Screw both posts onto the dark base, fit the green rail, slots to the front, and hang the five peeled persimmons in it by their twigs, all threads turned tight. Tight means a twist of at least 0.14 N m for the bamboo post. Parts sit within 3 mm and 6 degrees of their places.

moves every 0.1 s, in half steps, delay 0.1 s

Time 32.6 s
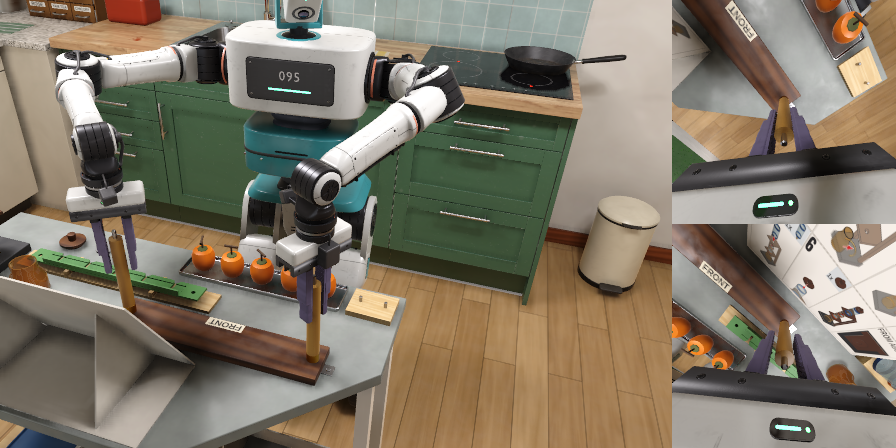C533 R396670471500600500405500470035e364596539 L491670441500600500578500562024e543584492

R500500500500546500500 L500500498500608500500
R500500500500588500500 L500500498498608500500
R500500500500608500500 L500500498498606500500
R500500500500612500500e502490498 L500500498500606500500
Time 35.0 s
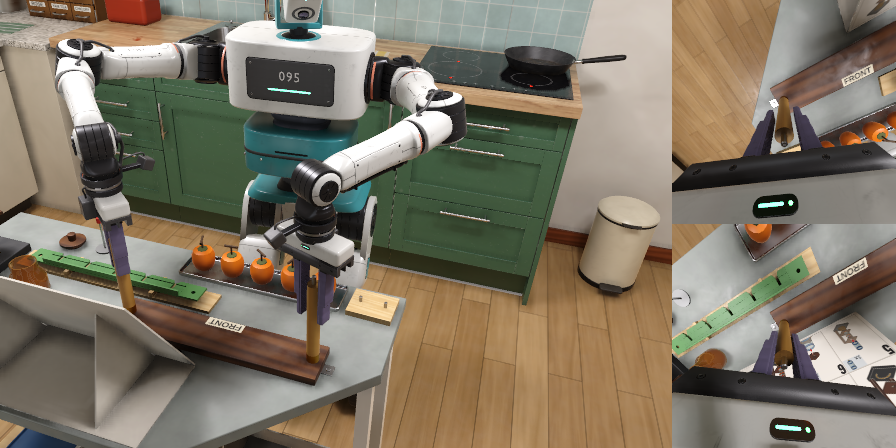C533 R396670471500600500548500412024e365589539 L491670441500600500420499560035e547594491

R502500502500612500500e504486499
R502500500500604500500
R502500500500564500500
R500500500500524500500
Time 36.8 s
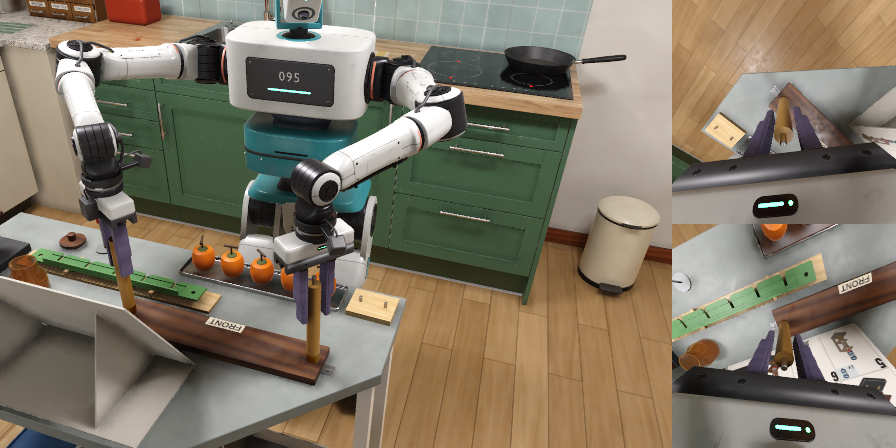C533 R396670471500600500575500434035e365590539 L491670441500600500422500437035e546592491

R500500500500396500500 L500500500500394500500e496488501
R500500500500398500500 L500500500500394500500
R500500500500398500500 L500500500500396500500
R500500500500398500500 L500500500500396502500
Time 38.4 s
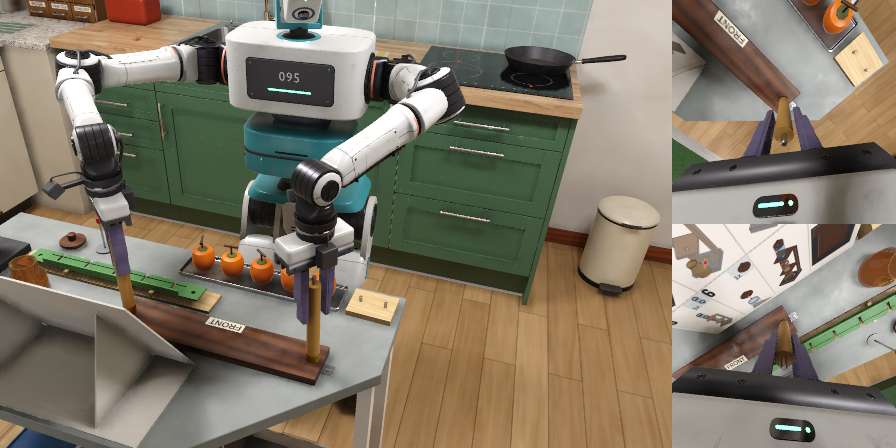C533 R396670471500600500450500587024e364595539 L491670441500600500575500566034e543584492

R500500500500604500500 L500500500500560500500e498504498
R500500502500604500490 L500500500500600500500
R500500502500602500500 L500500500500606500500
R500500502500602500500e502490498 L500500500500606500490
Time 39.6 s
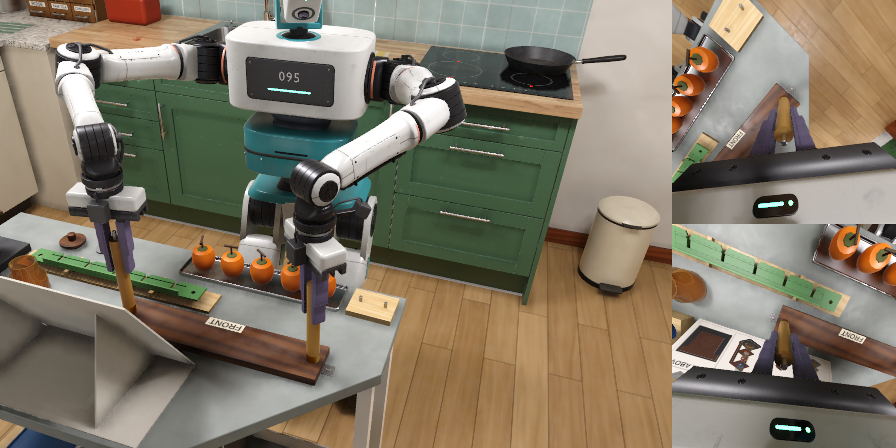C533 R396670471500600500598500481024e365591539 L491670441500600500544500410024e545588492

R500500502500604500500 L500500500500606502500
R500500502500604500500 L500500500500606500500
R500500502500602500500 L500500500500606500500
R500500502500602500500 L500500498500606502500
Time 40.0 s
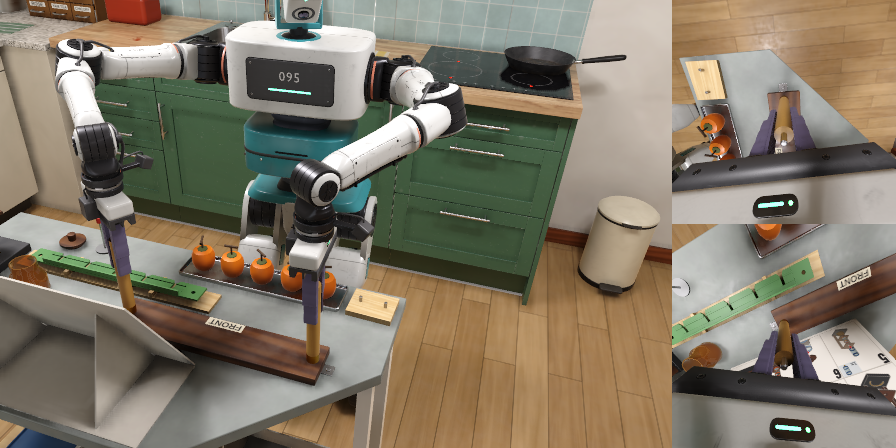C533 R396670471500600500557500418024e365590539 L491670441500600500466500406024e546591491

R500500502500602500500 L500500498500606502500
R502500500500604500500e504488499 L500500498500606500500e502502500
R502500500500604500511 L500500498500604500500
R500500500500602500500 L500500498500604500500
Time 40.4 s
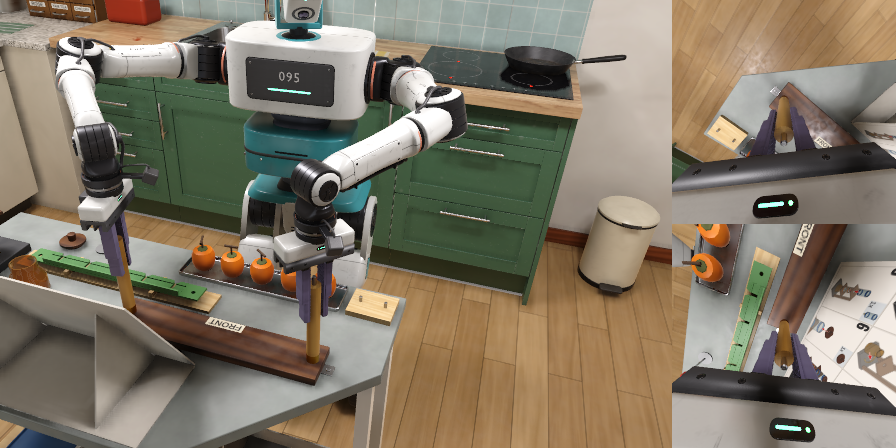C533 R396670471500600500483500401024e366588538 L491670441500600500409500458024e546592491

R500500500500596500500 L500500498500606500511
R500500500500560500500 L498500500500606500500
R500500500500522500500 L498500500500598500500
L498500500500562500500
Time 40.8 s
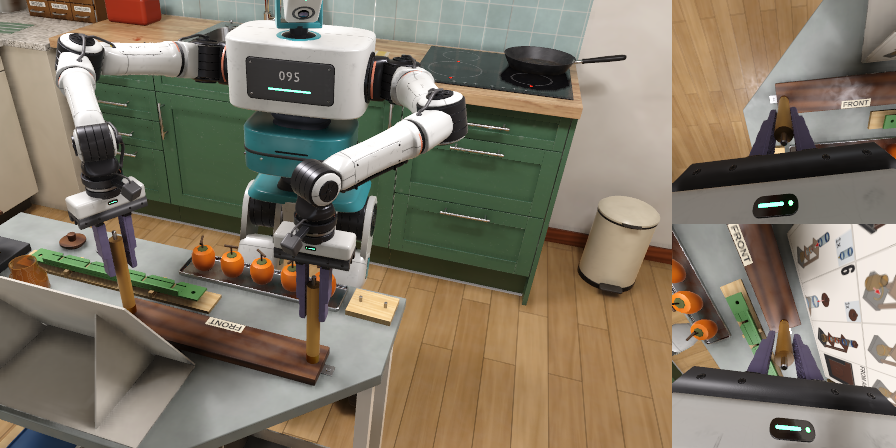C533 R396670471500600500428500431035e366587538 L491670441500600500406500535024e547594491

L500500500500524500500
hold
hold
hold
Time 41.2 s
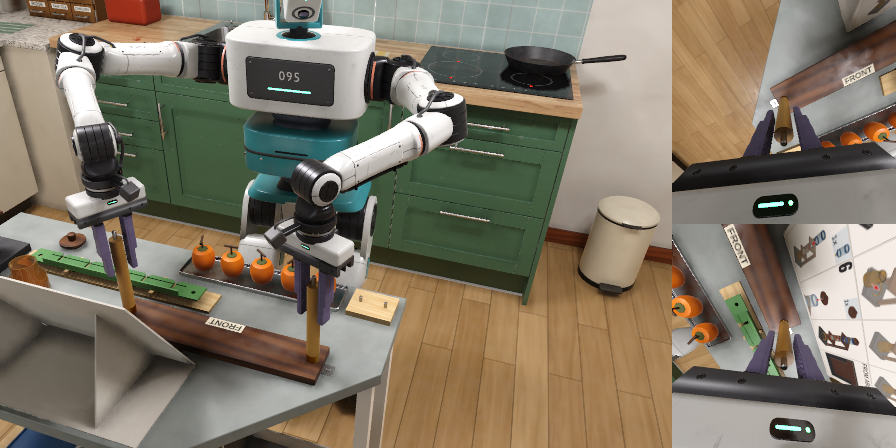C533 R396670471500600500427500432035e366587538 L491670441500600500420500560035e547595491

hold
R500500500500456500500 L500500500500456500500
R500500500500414500500 L500500500500410500500e498488502
R500500502500398500500e498504502 L500500500500394500500
R500500502500398500500 L498498500500396500500
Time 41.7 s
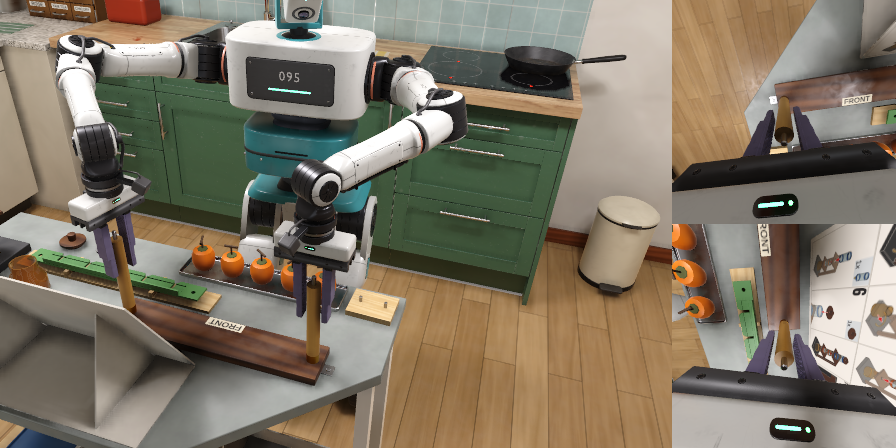C533 R396670471500600500460500408035e366588538 L491670441500600500402500521035e547594491

R500500498500398500500 L500500500500394500500
R500502500500398500500 L500500500500394502500
R500500500500398500500 L500500500500394502500
R500500500500396500500 L502500500502394500500
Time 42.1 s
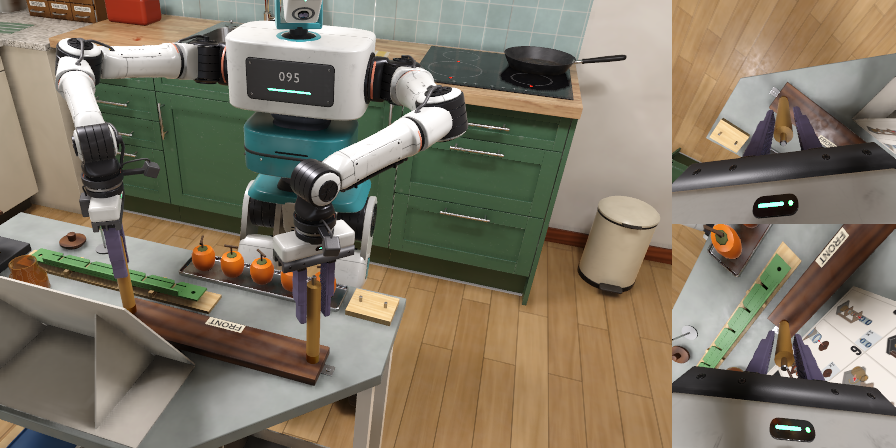C533 R396670471500600500535500406035e366589539 L491670441500600499416499445035e546592491

R500500500500396500500 L500500500502394500500e494490501
R500500500500398500500 L500500500500394500500
R500500500500398500500e500500500 L500500500498394500500
R500500500500398500500 L500500500500396500500
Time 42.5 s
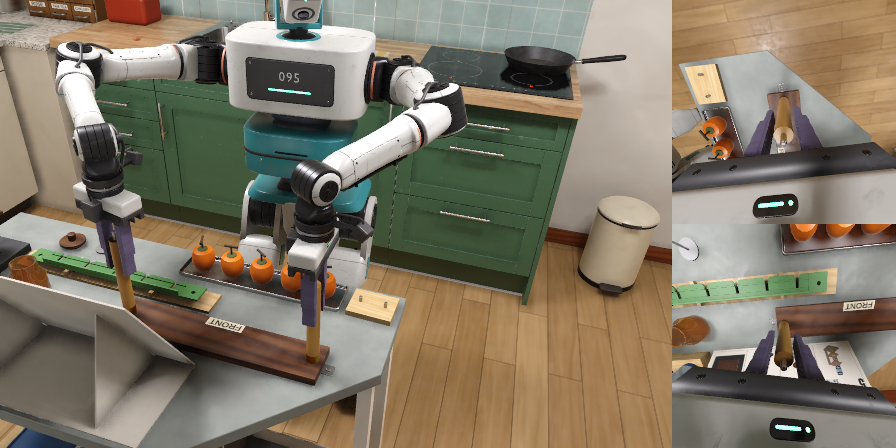C533 R396670471500600500590500457035e365591539 L491670441500600500481500402035e546590491

R500500500500398500500 L500500500500396500500
R500500500500398500500 L500500500500394500500
R500500500500396498500 L498500500500394500500
R500500500500396500500 L500500500500394500500e494488501
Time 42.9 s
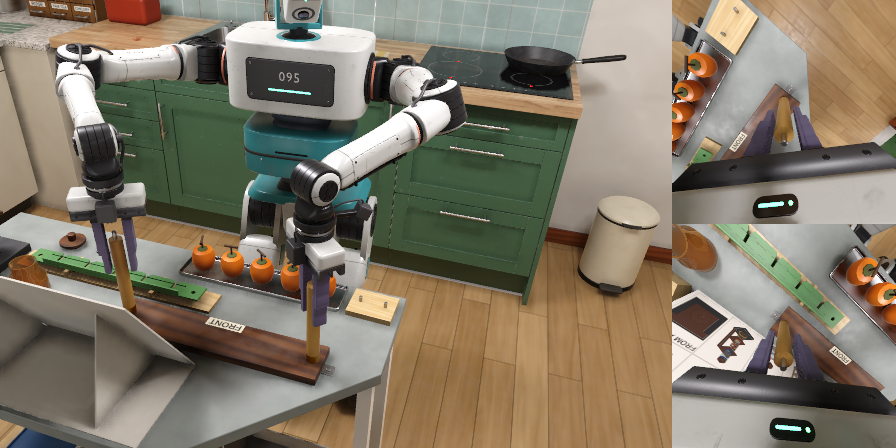C533 R396670471500600500595500532035e365592539 L491670441500600500556500417035e545589492

R500500500500398500500 L500500500500394500500
R500500500500398500500 L500500500500394500500
R500500500500398500500 L500500500500394500500
R500500500500398500500e500502500 L500500500500394500500
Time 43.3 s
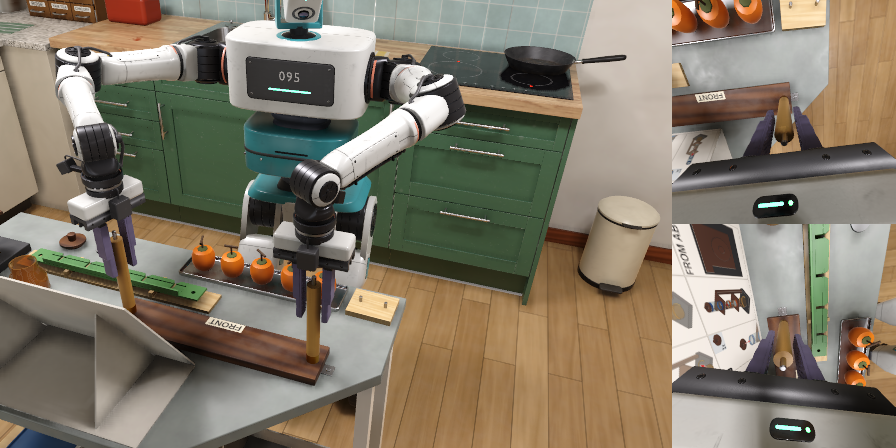C533 R396670471500600500545500589035e364594539 L491670441500600500598500482035e544587492

R500500500500398500500 L500500500500396500500e493486503
R500500500500396500482 L500500500500396500482
R500500500500396500500 L500498500500394500500
R500500500500412500500 L500500500500408500500
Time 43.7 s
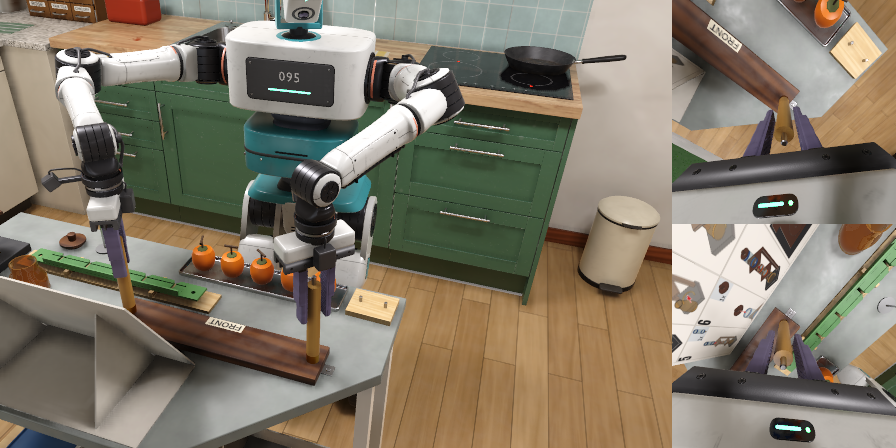C533 R396670471500600500470500595035e364594539 L491670441500600500582500558035e543585492

R500500500500484500500 L500500500500482500500
R500500500500560500500 L498502500500562500500
R498502500500596500500e502490498 L498502500500600500500
R498502500500604500500 L500502500500606500500
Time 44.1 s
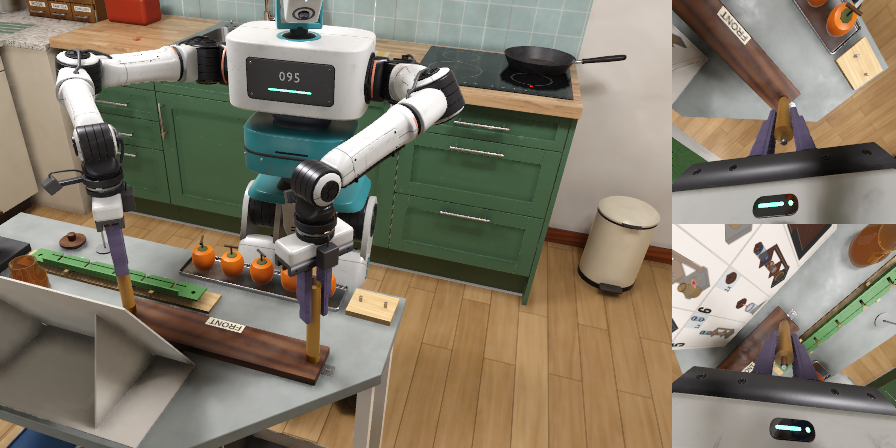C533 R396670471500600500474500597024e364595539 L491670441500600500584500554024e543584492

R498502502500604500500 L500502500500606500490
R498502502500602500490 L500502500500606500500e506504501
R498502502500602500500 L500502500500606500500
R498502502500604500500 L500502500500606500500
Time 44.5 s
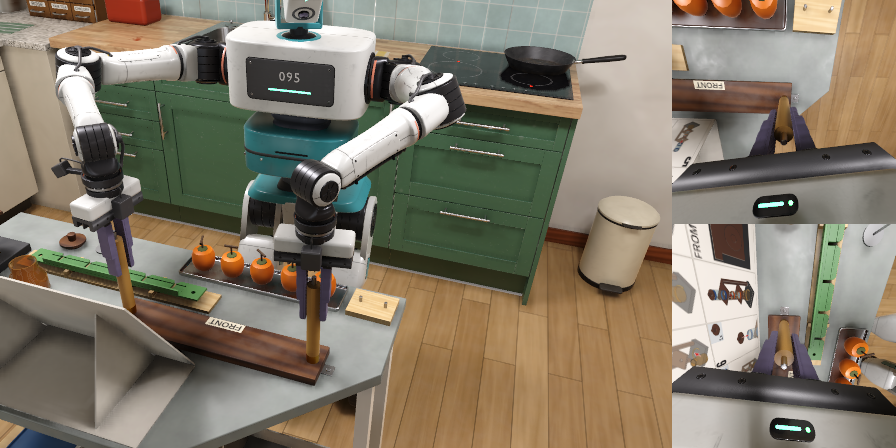C533 R396670471500600500549500587024e364593539 L491670441500600500597500478024e544586492

R500502502500604500500 L500502500500606500500
R500502502500604500500e502488500 L500502500500606500500
R500502502500602500500 L500502500500606500500
R499502504500602500500 L500502500500606500500
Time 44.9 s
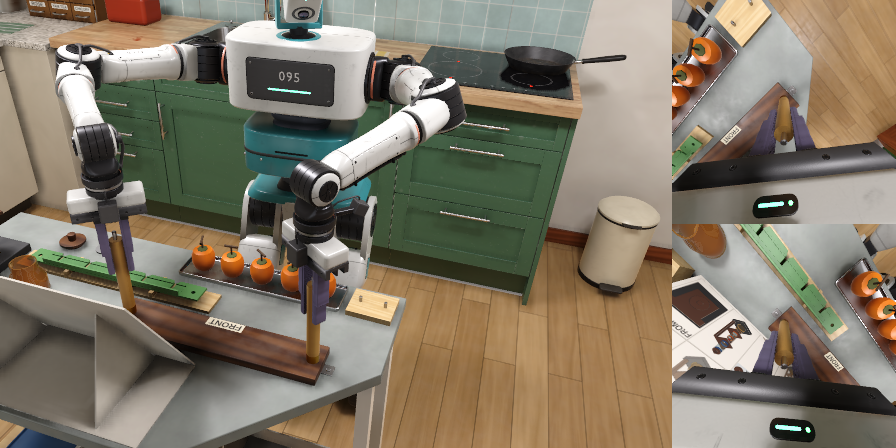C533 R396670471500600500596500528024e365592539 L491670441500600500552500415024e545589492

R499502504500602500500 L500502500500606500500
R499502504500602500500 L500502500500606500500
R502502502500604500500 L500502500500606502500
R502502502500604500500 L500502498500606502500e504502501
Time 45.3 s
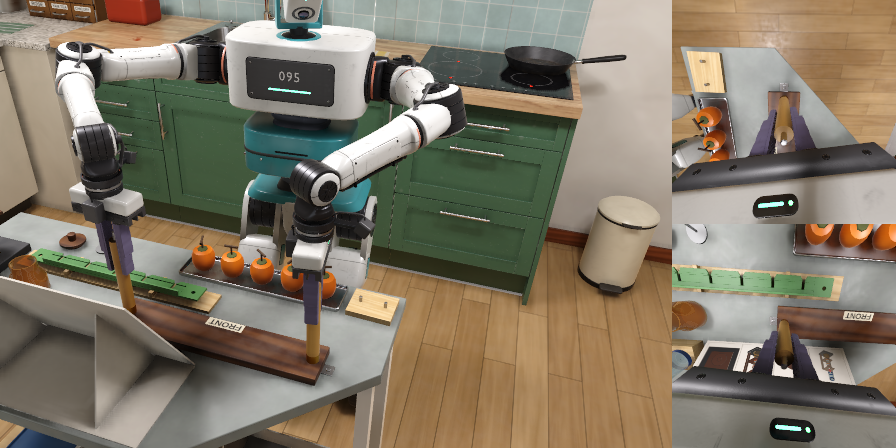C533 R396670471500600500588500453024e365591539 L491670441500600500476500403024e546591491

R502502502500602500500e502488502 L500502498500606500500
R502502502500602500500 L500502498500606500500
R502502502500602500500 L500502498500606502500
R502502502500602500500 L500502498500604500500
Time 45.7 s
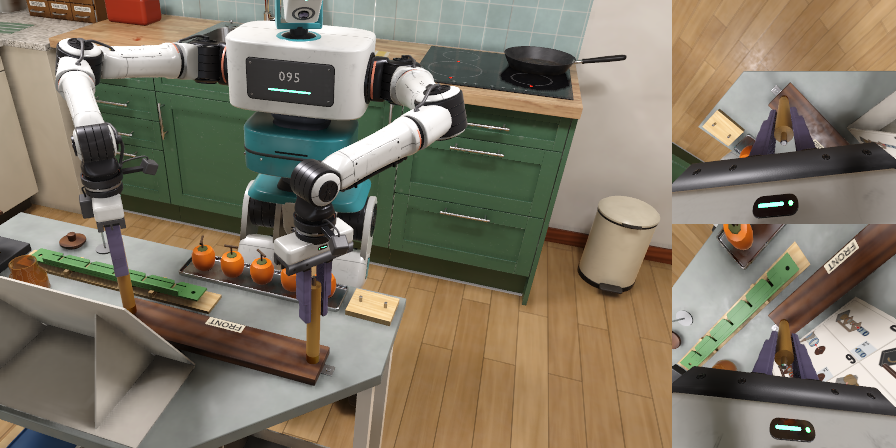C533 R396670471500600500531500405024e366589539 L491670441500600500414500450024e546592491

R502502502500604500500 L500502498500604500500
R502502500500604500511 L500502498500606500511
R502502500500602500500e504486501 L500502498500606500500
R502502500500594500500 L498502498500598500500
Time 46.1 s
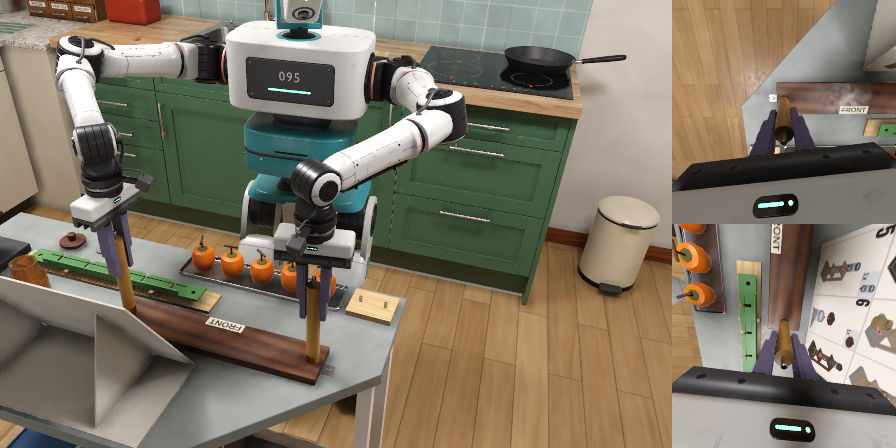C533 R396670471500600500455500411024e366588538 L491670441500600500403500526024e547594491

R500500500500560500500 L498502498500562500500
R500500500500522500500 L500500500500524500500
hold
L500498500
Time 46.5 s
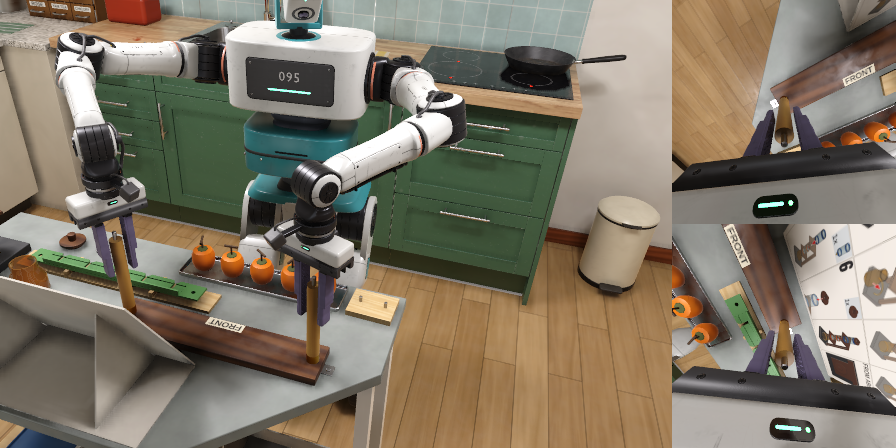C533 R396670471500600500426500433035e366586538 L491671441500600500420500560035e547595491

hold
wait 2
R500498500500458500500 L500500500500456500500
R500500500500414500500 L500500500500410500500
R500500500500398500500 L500500500500394500500e500490502
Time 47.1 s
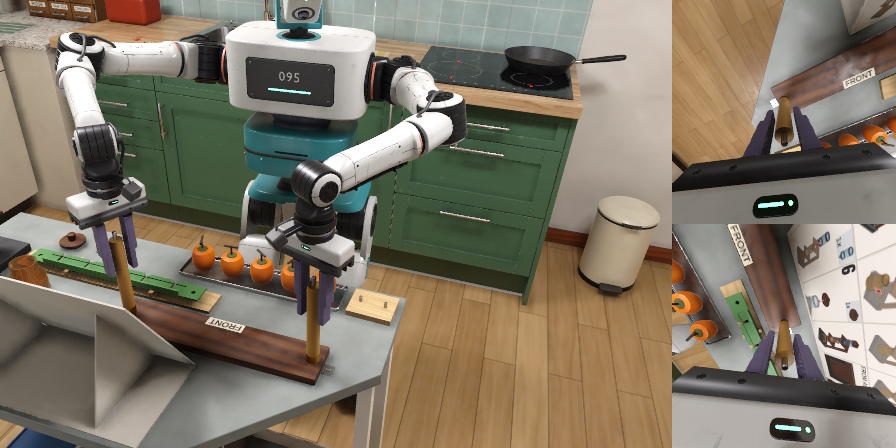C533 R396670471500600500435500424035e366587538 L491670441500600500413500549035e547595491

R500500500500398500500 L500500500500394500500
R500500500500398500500 L500500500500394500500
R500500500500398500500 L500500500500394500500
R498500500500398500500 L500500500500394502500
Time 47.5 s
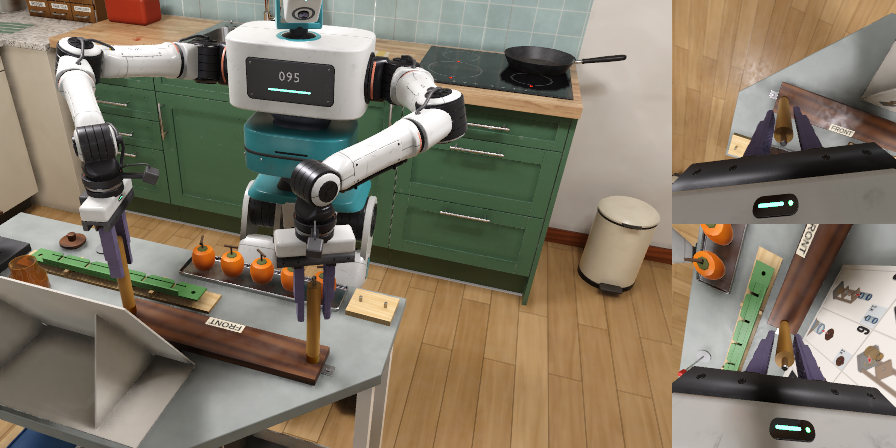C533 R396670471500600500506500400035e366589539 L491670441500600500404500472035e546593491

R500500500500396500500e498502500 L500500500500394502500e498488502
R500500500500396500500 L500500500500394500500
R500500500500398500500 L500500500500394500500
R498502500500398500500 L500502500500394500500
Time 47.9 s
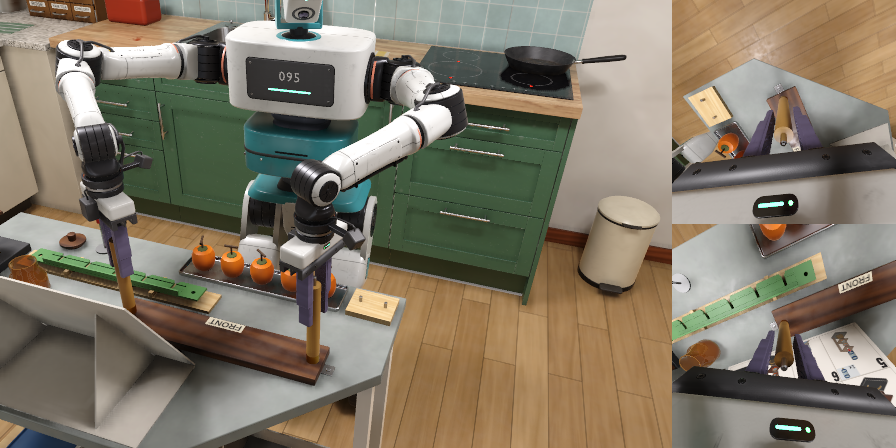C533 R396670471500600500574500433035e365590539 L491670441500600500453500412035e546591491

R500500498500398500500 L500500500500394500500
R500500500500398500500 L500498500500394500500
R500500500500398500500 L500500500500396500500e497486504
R500500500500396500500 L500502500500396500500
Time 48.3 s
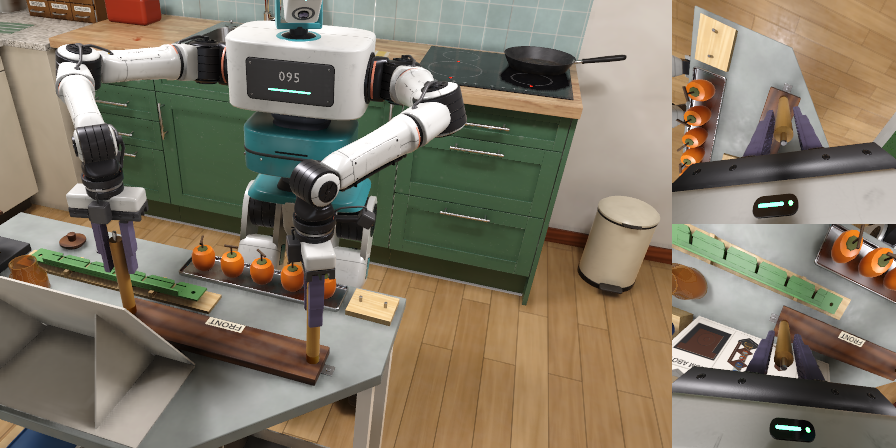C533 R396670471500600500600500503035e365592539 L491670441500600500530500405035e545590491

R502500500500396500500e500500500 L500500500500394500500
R500500500500398498500 L500500500500394500500
R500500500500398498500 L500500502500394500500
R500500500500398500500 L500500500500394500500
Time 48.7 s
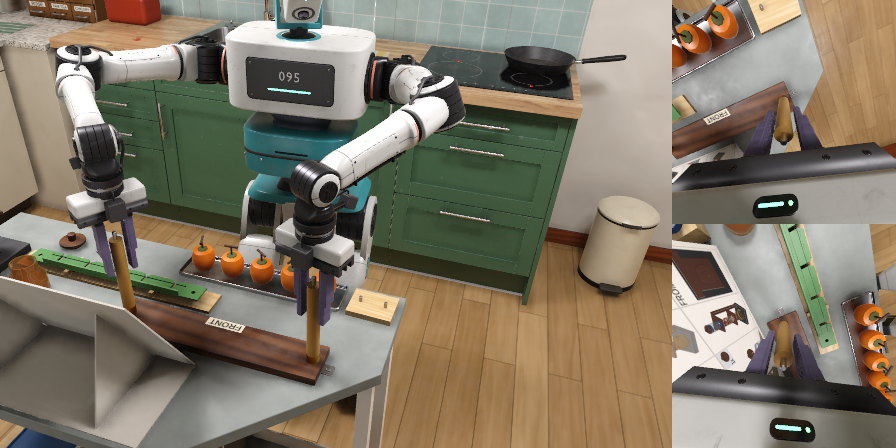C533 R396670471500600500569500572035e364593539 L491670441500600500589500454035e544588492

R500500500500396502500 L500500500500394500500
R500500500500396500500 L500500500500394500500
R500500500500398500482 L500500500500394500482e493484503
R500500500500398500500 L500500500500394500500
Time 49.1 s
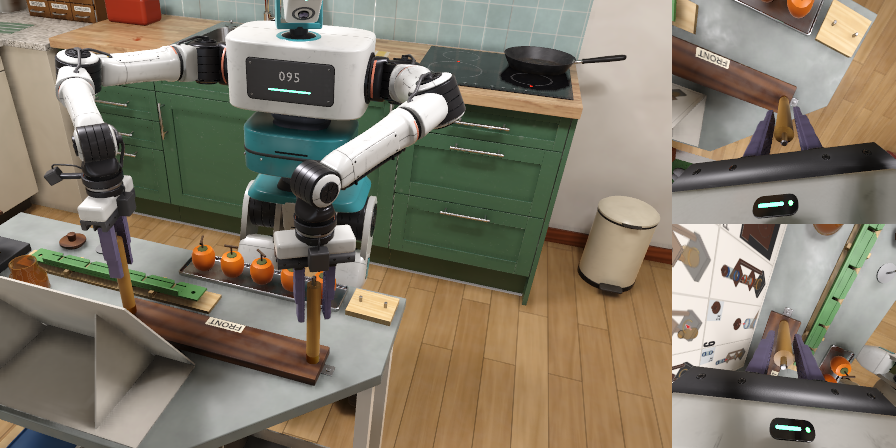C533 R396670471500600500499500600035e364595539 L491671441500600500595500532035e543586492

R500500500500412500500 L500500500500410500500
R500502500500484500500e502492498 L498500500500484500500
R498502500500560500500 L498500500500562500500
R500502500500596500500 L500500500500598500500
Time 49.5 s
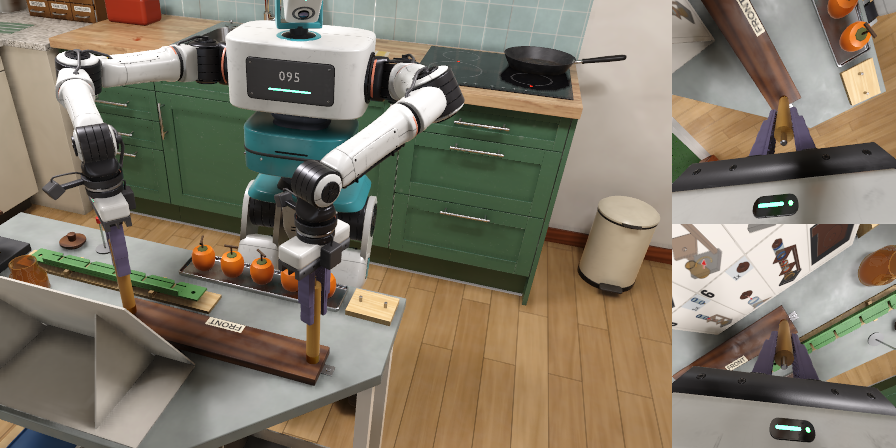C533 R396670471500600500451500587024e364595539 L491671441500600500567500574024e542584492

R500502500500602500500 L500500500500606500490
R500502502500602500490 L500500500500606500500
R498502502500604500500 L500500500500606500500
R498502502500604500500 L500500500500606500500e504504501
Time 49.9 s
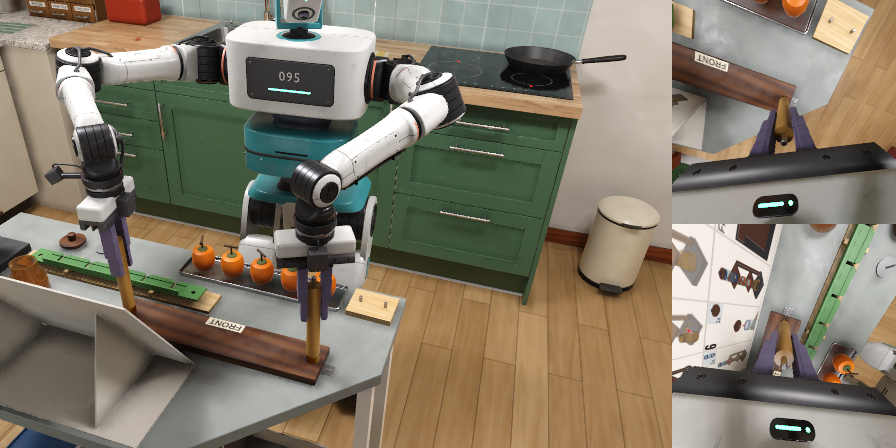C533 R396670471500600500522500597024e364594539 L491671441500600500600500508024e544587492

R500502502500602500500 L500500500500606500500
R500502502500602500500 L500500500500606500500
R500502502500604500500e502490498 L500500500500606500500
R500502502500604500500 L500500500500606500500
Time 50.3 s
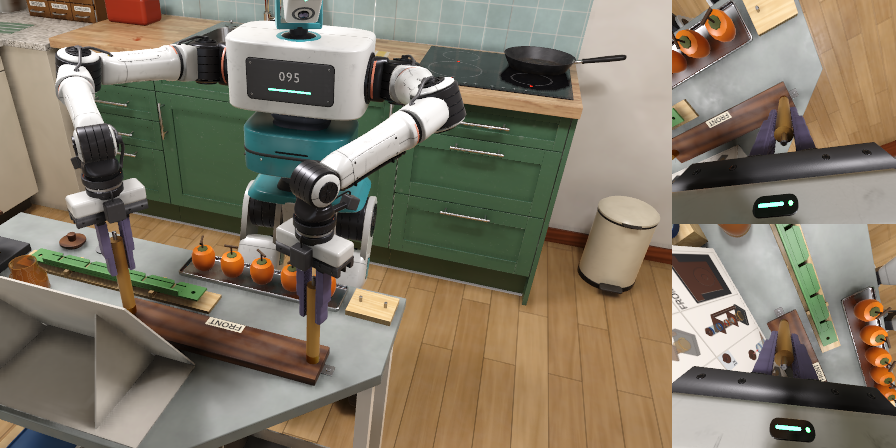C533 R396670471500600500584500554024e365593539 L491671441500600500575500434024e544588492

R500502502500602500500 L500500500500606500500
R500502502500602500500 L500500500500606500500
R500502502500602500500 L500500500500606502500
R500502502500604500500 L500500500500606502500
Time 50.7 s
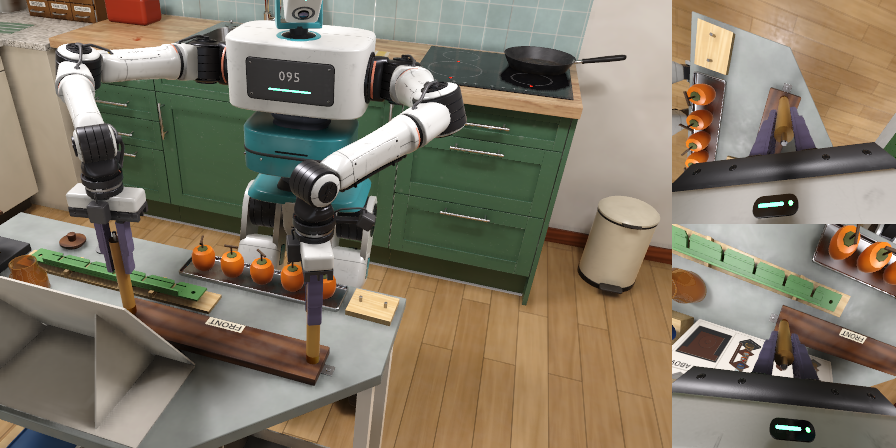C533 R396670471500600500598500480024e365592539 L491671441501600500505500400024e545590491

R502502502500604500500e502490500 L500500500500606500500
R502502502500602500500 L500500498500606500500
R502502502500602500500 L500500498500606502500e504500501
R502502502500602500500 L500500498500604502500
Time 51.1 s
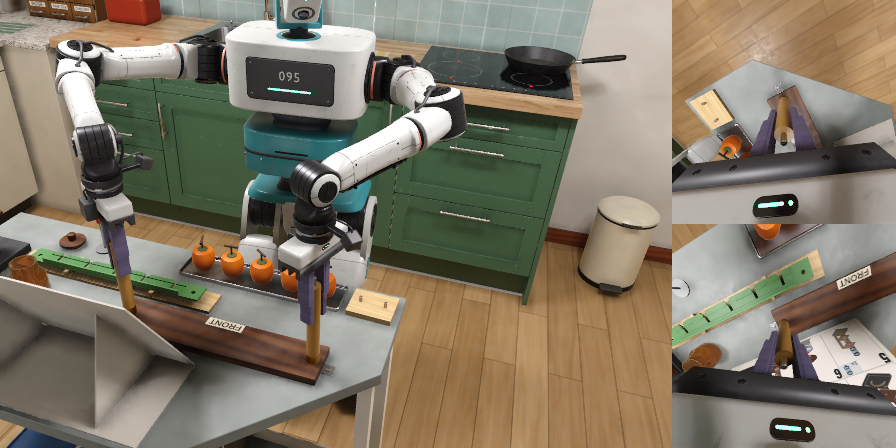C533 R396670471500600500556500417024e365590539 L491671441500600500432500426024e546592491

R502502502500602500500 L500500498500604500500
R502502502500604500500e502488502 L500500498500606500500
R502502500500604500511 L500500498500606500511
R502502500500602500500 L500500498500606500500
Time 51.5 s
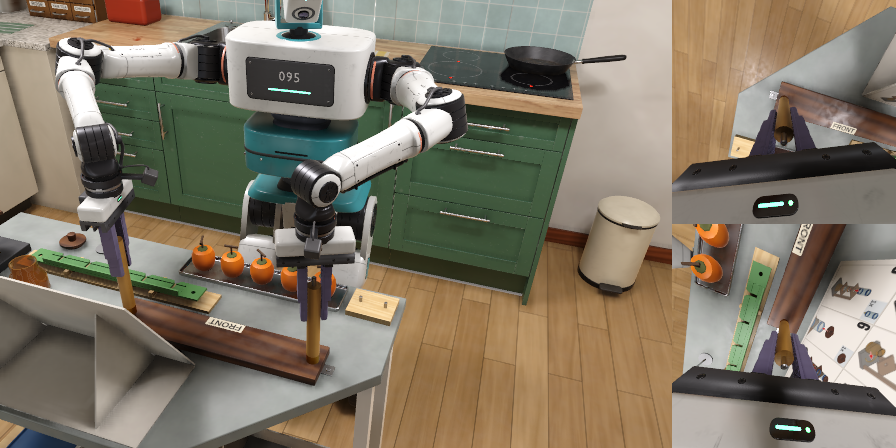C533 R396670471500600500482500402024e366588538 L491671441500600500400500496024e547593491

R502502500500594500500 L498500498500598500500
R502502500500560500500 L498500498500562500500
hold
L500500502500504500500
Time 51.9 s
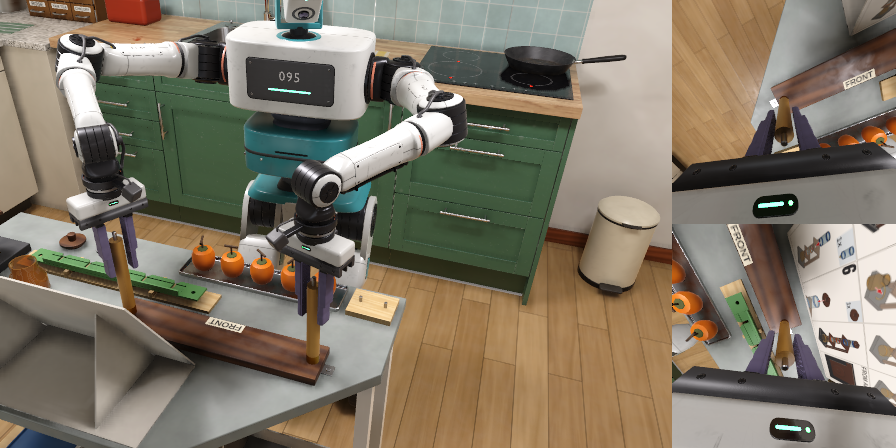C533 R396671471500600500427500432035e366587538 L491671441500600500419500558035e547595491

R498498500500500500500
hold
hold
hold
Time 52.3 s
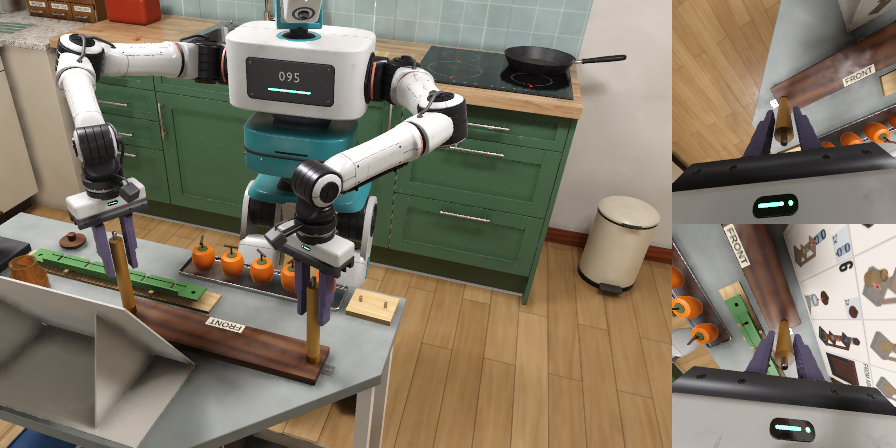C533 R396670471500600500426500433035e366587538 L491671441500600500420500560035e547595491

R500500500500458500500 L500500500502456500500
R500500500500414500500 L500500500502412500500
R500502500500398500500 L500500500500396500500e496490499
R500500500500398500500 L498500500500394500500
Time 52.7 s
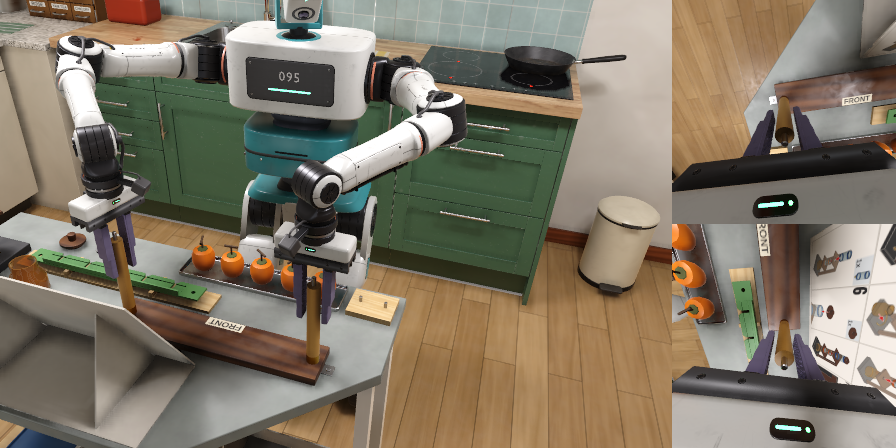C533 R396671471500600500459500409035e366588538 L491671441500600500402500522035e547595491

R500500500500396500500e498504502 L500500500500394500500
R500500500500396500500 L500500500500394500500
R500500500500398500500 L500500500500394500500
R500500500500398500500 L500500500500394500500
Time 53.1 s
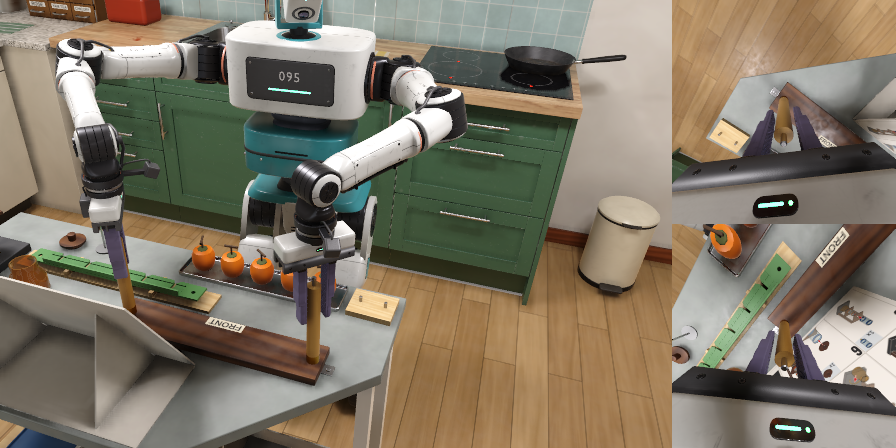C533 R396670471500600500535500406035e366589538 L491671441500600500416500445035e546593491

R500500500500398500500 L500500500500394500500
R500500500500396500500e498502502 L500500500500394500500e496488501
R500500500500396500500 L500500500500394500500
R500500500500398500500 L500500500500394500500
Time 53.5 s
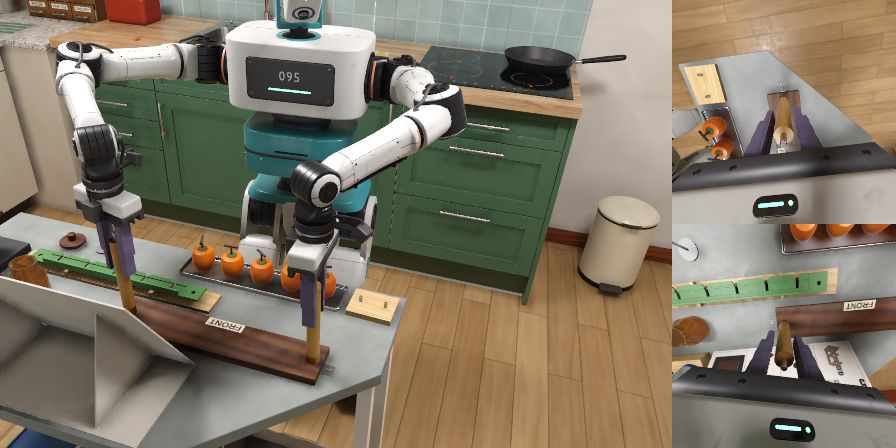C533 R396670471500600500590500457035e365591539 L491671441500600500481500402035e546591491

R500502500500398500500 L500500500500396500500
R500500500500398500500 L500500500500396500500
R500500500500398500500 L500500500500394500500e497488504
R500500500500396498500e500500500 L500500500500394500500
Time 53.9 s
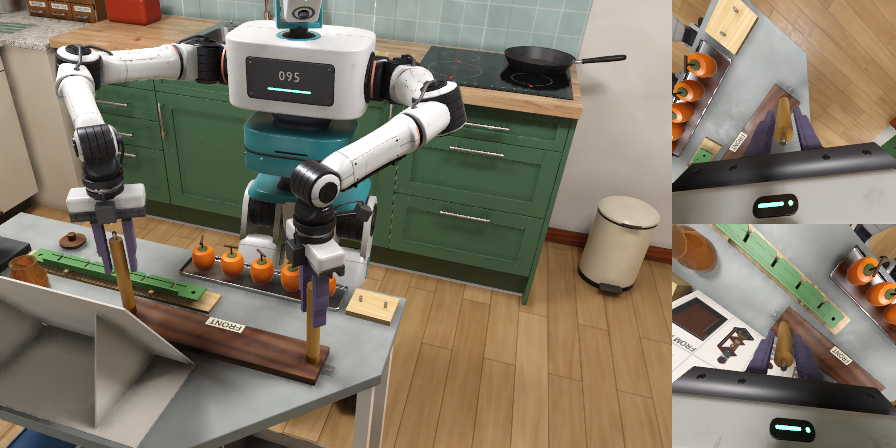C533 R396670471500600500595500532035e365593539 L491671441500600500556500417035e545590491

R500500500500396500500 L500500500500394500500
R500498498500398500500 L500500500500394500500
R502500500500398500500 L500500500500396500500
R500500500500396500500 L500500500500396500500
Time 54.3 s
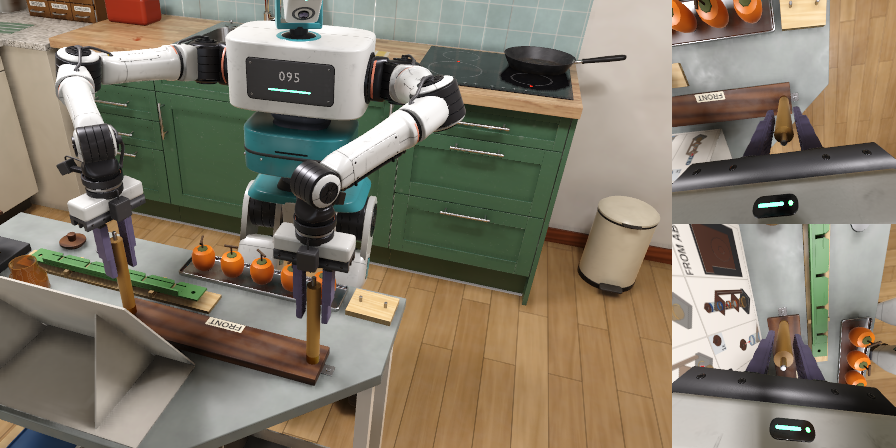C533 R396670471500600500546500589035e364593539 L491671441500600500598500482035e544587492

R500500500500396500500 L500500500500394500500
R500500500500398500482 L500500500500394500482e493484503
R500502500500398500500 L500500500500394500500
R500500500500412500500 L500500502500410500500
